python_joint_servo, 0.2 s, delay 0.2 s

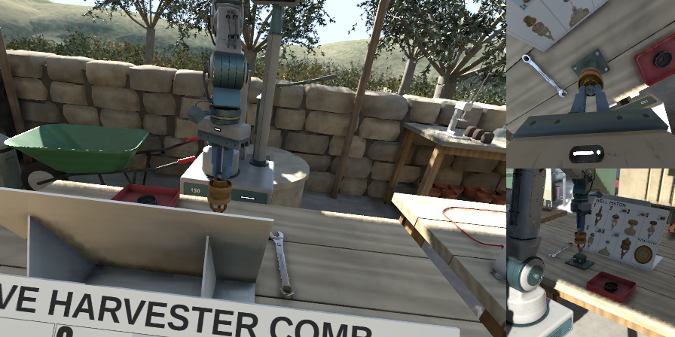R joints -3 7 10 110 -2 62 38, 469 81 187, 1 0 -100, -42 -91 0, 16. Torso joints 455. Base. Camera 1022 183 442, -92 -5 -39, -10 99 10
arm.servo_j([-0.044, 0.129, 0.167, 1.920, -0.030, 1.085, 0.658])
arm.gripper.move(0.016)
torso.move(0.455)
base.move(0.000, 0.000, 0.000)

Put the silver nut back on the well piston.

arm.servo_j([-0.118, 0.135, 0.088, 1.917, -0.007, 1.086, 1.594])
arm.gripper.move(0.000)
